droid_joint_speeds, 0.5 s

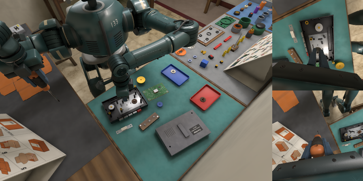R joints 133 70 -91 121 -54 116 -123, 291 -295 250, -3 0 -100, -3 100 0, 32. L joints 102 14 -93 101 -79 88 -21, 389 -12 87, 1 0 -100, -95 30 -1, 11. Torso joints 263. Base. Camera 756 -77 676, -53 18 -83, 39 92 -5

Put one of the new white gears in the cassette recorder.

[0.00, 0.00, 0.00, 0.00, 0.00, 0.00, 0.00, 1.00, -0.10, 0.00, -0.09, 0.04, -0.12, -0.10, 0.03, 1.00, 0.000, 0.000, 0.000, 0.000]
